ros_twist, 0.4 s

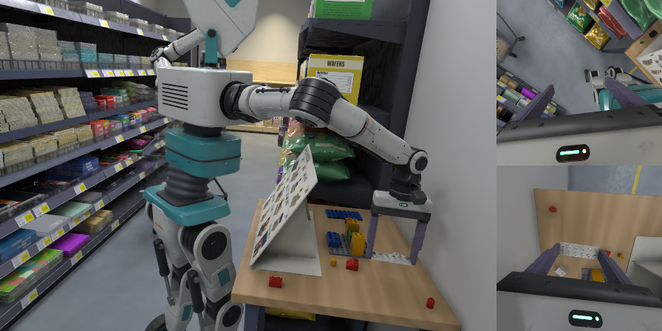R 209 -641 70, 0 0 -100, -59 81 0, 95. L 270 279 410, 0 0 -100, 0 -100 0, 128. Base. Camera -581 -958 520, 63 72 -29, 76 -65 5

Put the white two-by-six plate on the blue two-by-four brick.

right_twist: {linear: {x: 0.023, y: 0.157, z: 0.065}, angular: {x: -0.01, y: -0.01, z: -1.20}}
right_gripper: {position: 0.085}
left_twist: {linear: {x: 0.000, y: 0.000, z: 0.000}, angular: {x: 0.00, y: 0.00, z: 0.00}}
left_gripper: {position: 0.128}
cmd_vel: {linear: {x: 0.000, y: 0.000}, angular: {z: 0.000}}
